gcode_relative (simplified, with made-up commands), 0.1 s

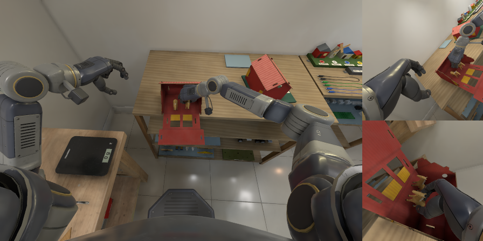R 600 -33 909, 42 -2 -91, 5 100 -1, 18, tips 16 29 124, 24 62 126, 6 63 125, -10 43 56, -22 42 51. L 469 214 1159, 33 -19 -93, -80 47 -38, 48, tips 15 -16 125, 24 -78 126, 7 -79 125, -10 -40 66, -21 -39 60. Base. Head 0 58. Camera 103 1 1509, 53 0 -85, 0 -100 0

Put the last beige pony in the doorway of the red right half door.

T1 G91 G1 X1.8 Y0.3 Z-4.4 A0.0 B0.0 C0.0 S3.1
T2 G91 G1 X0.0 Y0.0 Z0.0 A0.0 B0.0 C0.0 S48.2
